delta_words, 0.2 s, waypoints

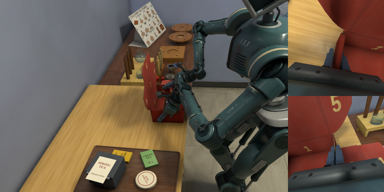R 38 818 1239, -89 44 13, 15 1 99, 2. L -3 850 1011, -55 83 9, 16 0 99, 17. Base. Camera 878, -6 57 82, 100 10 0

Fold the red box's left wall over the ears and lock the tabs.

R left 1 down 10 away 2 tipaway 1 open 2 L left 2 down 18 near 4 tipleft 3 B500500500
